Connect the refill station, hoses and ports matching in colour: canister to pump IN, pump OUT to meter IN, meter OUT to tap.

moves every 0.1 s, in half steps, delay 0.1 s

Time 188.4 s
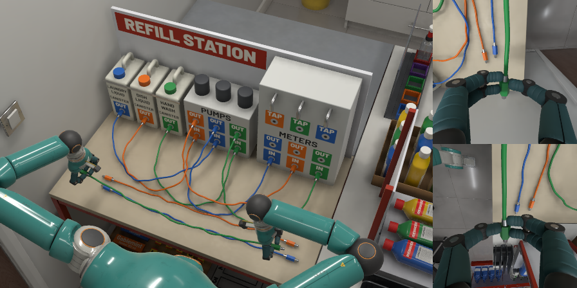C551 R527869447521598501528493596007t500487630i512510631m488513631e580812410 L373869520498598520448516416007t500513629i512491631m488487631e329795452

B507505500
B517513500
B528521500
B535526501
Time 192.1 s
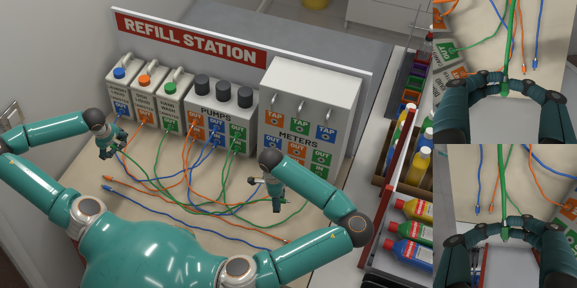C551 R536860487514599506507493599007t500487630i512510631m488513631e577810428 L405858539511596527441528424007t500513629i512491631m488487631e331799492

R547482542505474504500 L628468493500510493500e573518593
R542492536505470504500 L624470491503510490500e575510578
R536502530508468504500 L622472492503512488500e577506567
R532510526508466504500 L623478489502514483500
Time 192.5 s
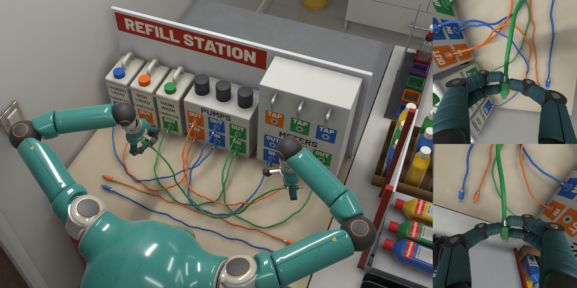C551 R545858495508599512486489598007t500487630i512510631m488513631e578810424 L432851537519595526437532430007t500513629i512491631m488487631e348802510

R529516521508464504500 L623482489504518479500
R527516519508464504500 L621486488508524474500
R526518518508464504500 L621490483509530468500
R525518519507464502500 L621492480512532466500t500478483i500520486m500520487e545522526
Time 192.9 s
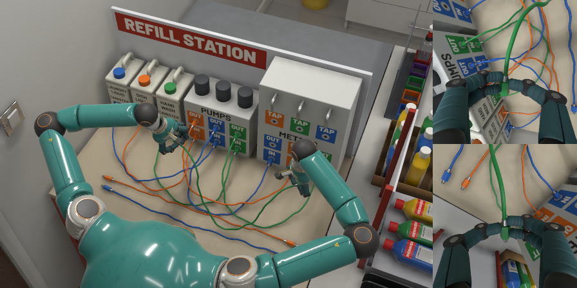C551 R551862499501598519461483591007t500487630i512510631m488513631e580813420 L459848534540588525433547443007t500513629i512491631m488487631e362806519

R525518519506466501500e502506493 L621492480512534463500t500476481i500522485m500522486e548526524
R523518520504466499500 L621494480512536463500t500474478i500524483m500524484e550534522
R521516521503464498500 L622494482512534463500
R520520520503464498500 L622496482512534463500
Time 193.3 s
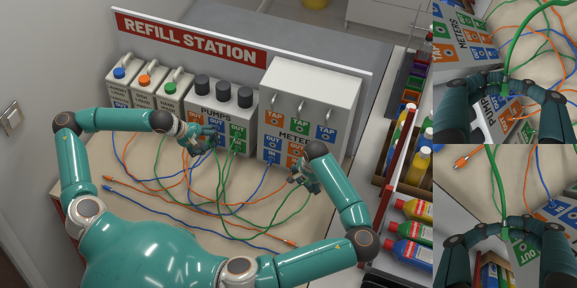C551 R556865504495598521439480577007t500487630i512510631m488513631e580815420 L487846530567572518437569464007t500513629i512491631m488487631e374813524

R520520520502466499500 L622496482512536463500
R518518524499466498500 L622496482513536465500
R516520528496466498500 L622496482513534465500e577550509
R516522533495470496500t500523483i500481488m500478487 L623496484512534463500e584546504
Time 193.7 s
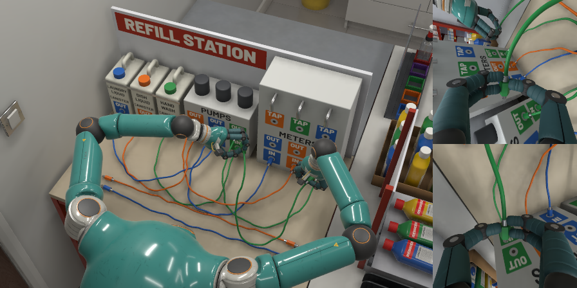C551 R560870509490598519421481559007t500487630i512510631m488513631e579819425 L514844525586550503450586486007t500513630i512491631m488487631e390824527

R515522536498474497500 L622496485513534465500
R520522535507478502500t500521485i500484489m500480488 L610498496513530467500
R527520529514484509500 L599500507511526471500e593582474
R529520521519488511500i500483489 L581506521507520477500e590588464
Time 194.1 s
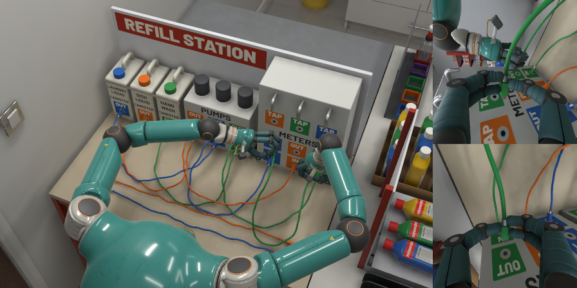C551 R564875516485597520413477544007t500487630i512510631m488513632e577823430 L538842524595529486471596503007t500513630i512491631m488487631e410837525

R525518519517492509500 L563508527505516484500
R517512515510494507500 L542506526506510488500t500474478
R506506511 L525506519504506492500t500477482i500521486m500521487
R499502506 L510502510t500479485i500518488m500519489
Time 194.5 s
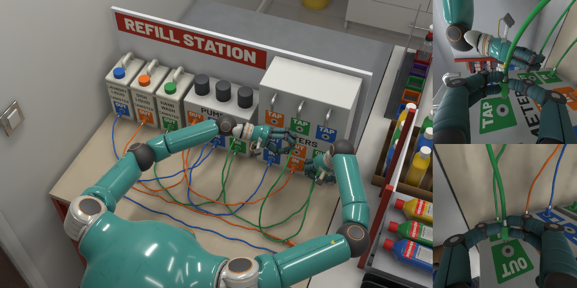C551 R568877520478594527413469537007t500487630i512510631m488513632e577826429 L548843528595521478480598508007t500513630i512491631m488487631e422845519

L502500503
hold
hold
hold
R503498508 L500498510498502501500
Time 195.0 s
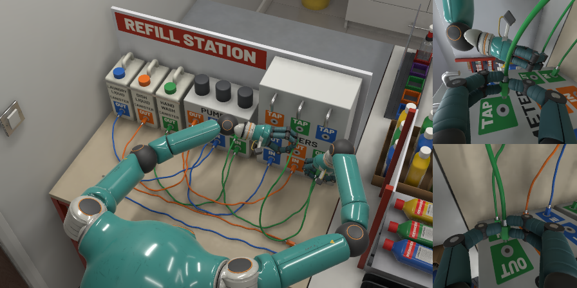C551 R567877520478594527413469537007t500487630i512510631m488513632e577826430 L549843529595520478481598509007t500513630i512491632m488487631e424846518

R504496515500498500500 L501496522498506501500
R505496524498498501500 L505496529498510501500
R508496527497498500500 L507498532498510501500
R509498528 L510498530
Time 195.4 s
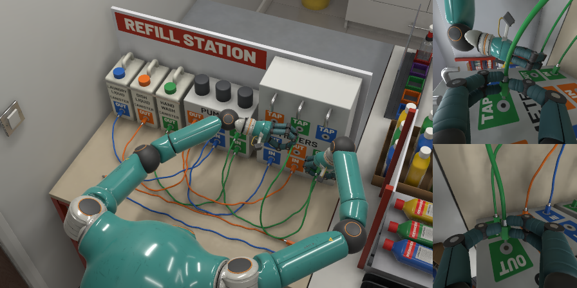C551 R569877524477594526412469537007t500487630i512510631m488513632e574826435 L549843534594521473481598509007t500513630i512491632m488487631e430843516

R509500526 L509498526500502500500
R509498518 L507500520
R507498512 L505500514
R504498509 Lt500478484i500519487m500520488
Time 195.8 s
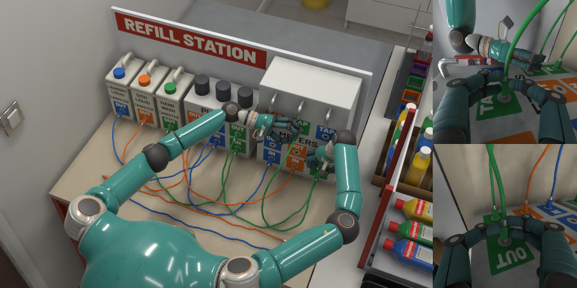C551 R570877528478594525412469536007t500487630i512510631m488513632e572826440 L551842538593521471481598509007t500513630i512491632m488487631e435840514

Rt500523482i500481487m500478486 L503500508t500476481i500521485m500522486
R503498508t500525479i500480485m500476484 Lt500474478i500523483m500523484
Rt500527476i500478483m500474482 Lt500473477i500524482m500524483
hold
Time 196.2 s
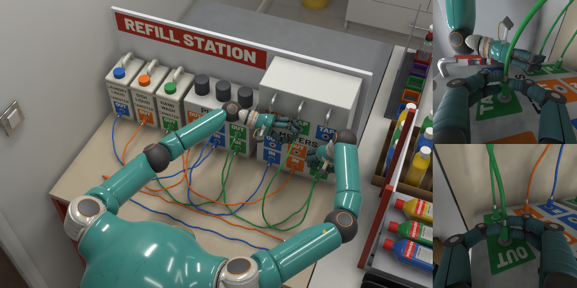C551 R570877528478594525412469536007t500487630i512510631m488513632e571826441 L551842538593521471481598509007t500513630i512491632m488487631e436840514

L503500510
R504498512 L505502514
R508498517 L506502518
R509498518 L507502520
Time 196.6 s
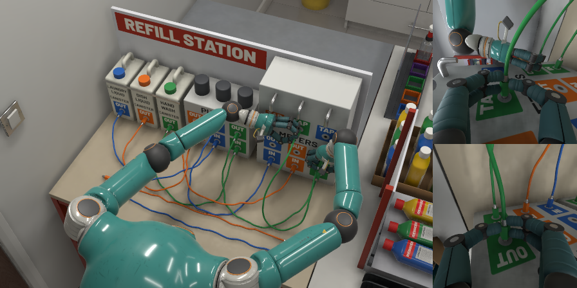C551 R571877529478594525412469536007t500487630i512509631m488513632e570826442 L552842539593521471481598509007t500513630i512491632m488487631e438839513

R507498515 L507502522
R509500518 L508502527
R510500520 L508502527
R510500523 L506502531
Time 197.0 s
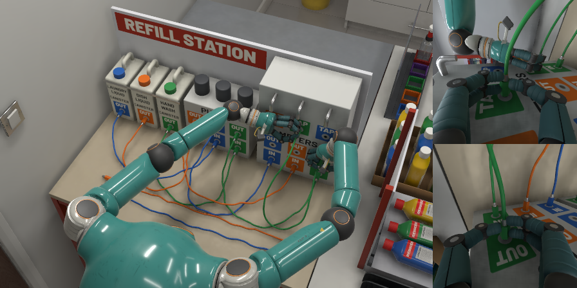C551 R571877530478594525412469536007t500487630i512509631m488513632e569826444 L552842540593521470481598509006t500513630i512491632m488488630e441836511

R511500524 L504504532
R511500524 L504504532
R512500526 L504504535
R511500524
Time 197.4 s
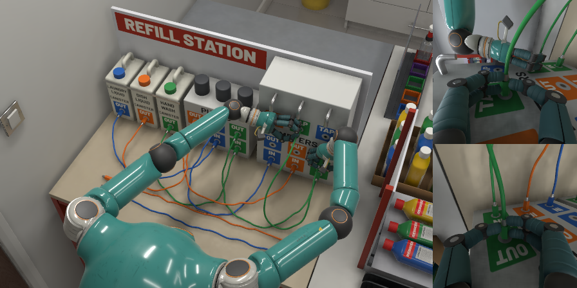C551 R571877531478594525412469536007t500487630i512509631m488513632e568826445 L553842541593521469481598509006t500513630i512492631m488488630e443834510

R511500524 L503506530500494500500
hold
hold
R508500514 L496504521
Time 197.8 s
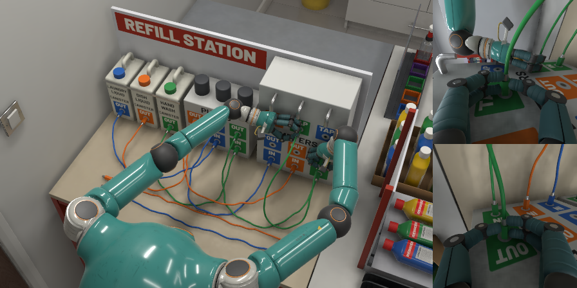C551 R571877531478594525412470536007t500487630i512509631m488513632e568827446 L553842541593520470482598509006t500513630i512492631m488488630e444833510

R504500505 L491504512
R501500502 L490504507
R501500502 L490504507
hold
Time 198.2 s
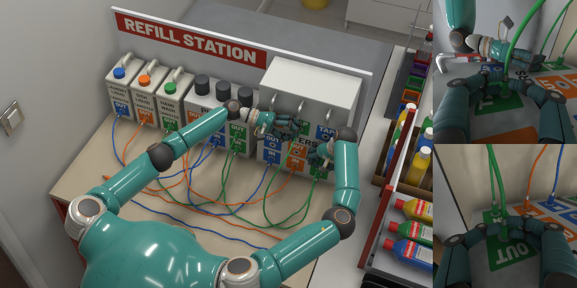C551 R571877531478594526412469536006t500487630i512509631m488513632e570826443 L552842541593521471481598509006t500513630i512491631m488487631e438838513

Lt500473475i500525481m500526482
hold
hold
R500500500
R498500497t500527476i500478484 Lt500473476i500525482
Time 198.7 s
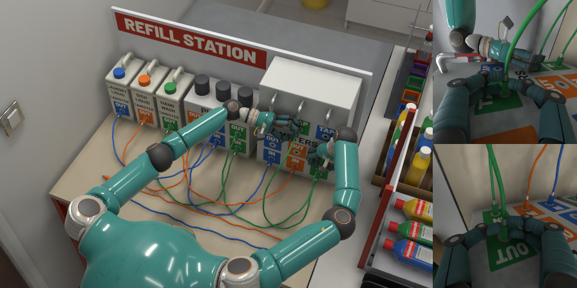C551 R571877531478594526412469536006t500487630i512509631m488513632e570827443 L552842541593520471481598509006t500513631i512491632m488487632e438838513

R499500498t500520484i500485489m500482488 L493504508t500480483i500517488m500518488
R499500498498500501500t500504494i500501497m500497496 Lt500495494i500500495m500503495
Rt500491500i500512500m500509499 L493504510t500509499i500488499m500492499
Rt500488501i500513500m500510499 Lt500512500i500486499m500490499
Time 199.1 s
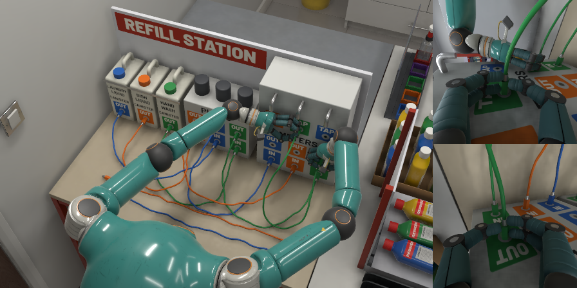C551 R571877531477594526412469536010t500486629i512512630m488514630e570827443 L552843541593521471481598509010t500514629i512488630m488485631e438838513

Rt500487502i500513501m500511500 Lt500513501i500486500m500490499
Rt500494500i500506500m500505500 L498498504t500506500i500489500m500495500
Rt500499499i500501500 Lt500501500i500496500m500499500
Rt500502499 Lt500499500i500501500
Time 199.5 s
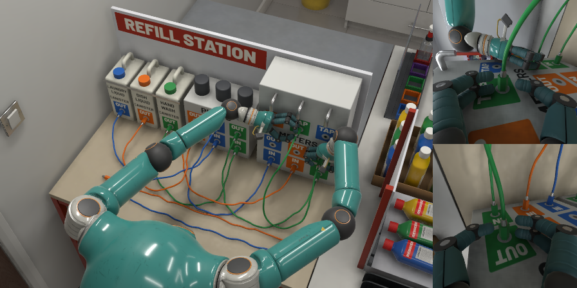C551 R571877531477594526412469536031t500475630i512523631m488523630e570827443 L551843542594521471481598509032t500525630i512475630m488476631e438838513

L502500499t500499500
R502500499m500499500
hold
hold
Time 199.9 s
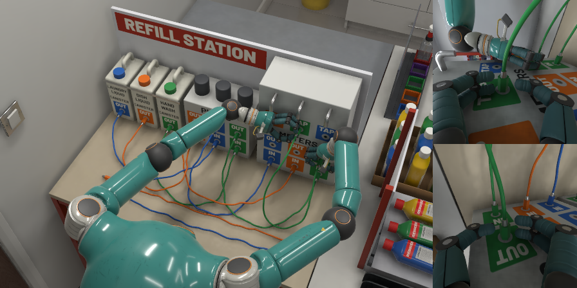C551 R571877530477594526412469536029t500476629i512522631m488523630e570827443 L551843542594521472481598509029t500524629i512477630m488477631e438838513

hold
R500494497 L493500500
R501488494 L486498501
R500476487503502498500 L470498497500494497500
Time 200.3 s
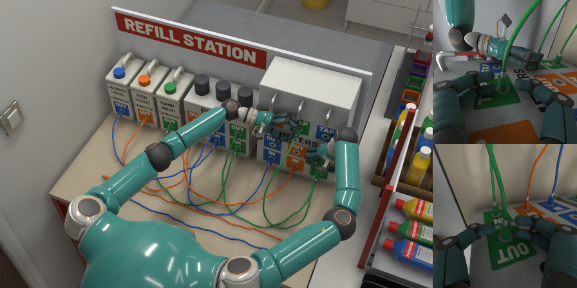C551 R572876530477594526412469536028t500477629i512522631m488522630e570826442 L550842542594521472481598509029t500524629i512477630m488477631e436839514

R498464481504504495500 L459498489498486494500
R497452472504506489500 L441498479498484494500
R492440466505508486500 L431496469498484497500
R490430460501506484500 L419498464496486505500e383500532
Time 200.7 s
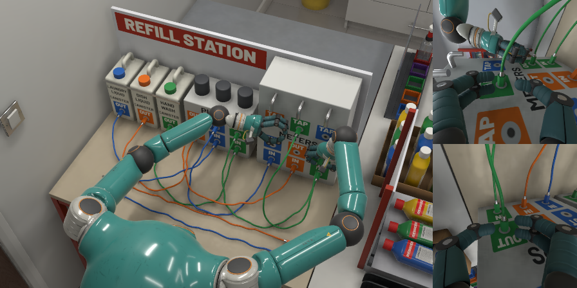C551 R571868525484594529412473539028t500477629i512522631m488522630e574823436 L540842539597518481483598506029t500524629i512477630m488477631e421848518

R487422457497504482500 L407498458492490516500e382466533
R488420454495502484500 L396502459489488526500e381440528
R491422452493502488500 L388510459486484531500e383428519
R494430446496504495500 L385514465486480534500
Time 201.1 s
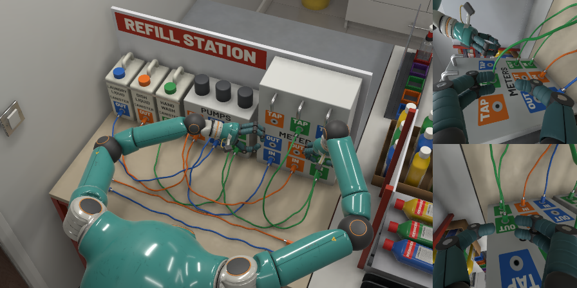C551 R569849514498596527410487542028t500477629i512522631m488522630e577812427 L516844530594533491467594496029t500524629i512477630m488477631e389839526

R497442440500506503500 L383516469486478534500
R493464428500512510500e516478432 L384514473485480537500
R485488418501522517500e516478415 L385514477484486542500
R475512411501530517500 L384514480486488544500
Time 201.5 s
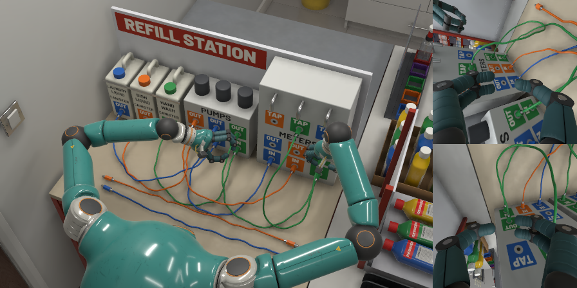C551 R567841499495596527416481551028t500477629i512522631m488522630e580807413 L490849524582557500444581480029t500524629i512477630m488477631e369826523

R467526407499536516500 L386512479486488544500
R456542406496542511500 L384520473489484541500
R448536409495546506500 L383516472494480538500
R446536413491546502500 L381518473494476535500
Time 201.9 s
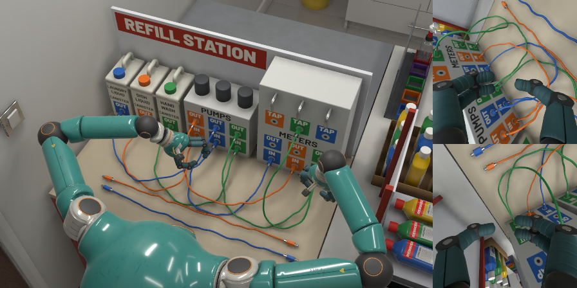C551 R558848479497596528437477574028t500477629i512522631m488522630e581803392 L465853519562578504427560467029t500524629i512477630m488477631e354815516

R449536420490546500500 L384522480494476535500
R457540437488546501500 L388530498494476535500
R466544456487546503500 L394536516495476536500
R477552480486546501500 L397544533496476538500
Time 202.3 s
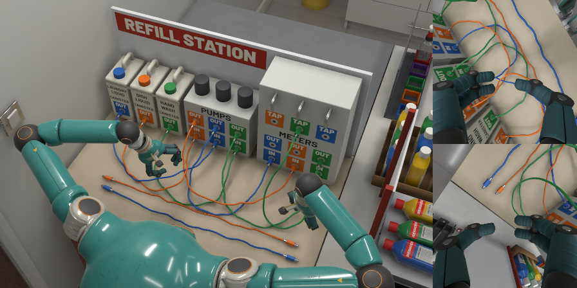C551 R549856464506598520466484593028t500477629i512522631m488522630e580801387 L440860519539591511422539451029t500524629i512477630m488477631e342808507

R486560501489546499500 L400548547496472538500
R488566514490546497500 L399552552497468535500
R490568520492548493500e508544577 L398554551500464533500
R490568520493548490500e504542578 L395556547501462532500e485498484
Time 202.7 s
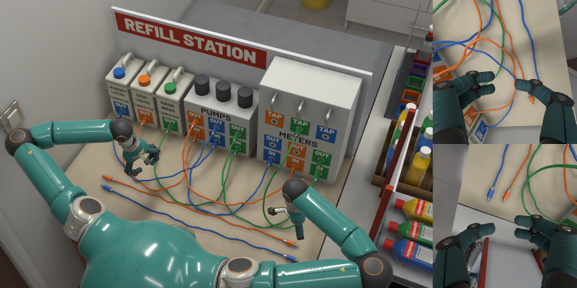C551 R546870466514599509500491600028t500477629i512522631m488522630e582810401 L417871529512598515429519432029t500524629i512477630m488477631e338808503

R490568520496548491500 L394556546502460529500
R492568519496544491500 L394554546504460525500
R492570516497540492500 L397558543501462522500
R494564512496530495500 L411556535501470517500
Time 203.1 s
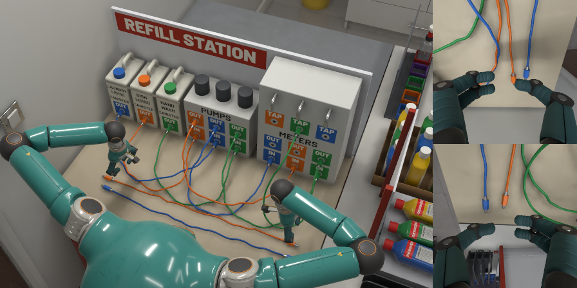C551 R544885470522598499531494595028t500477629i512522631m488522630e581820415 L394883539489598515449508414029t500524629i512477630m488477631e335808500

R497556510498520497500 L429552526500478510500
R499542506499512498500 L457540516501488504500
R498528501 L480528507501494502500
R500514500 L495516504
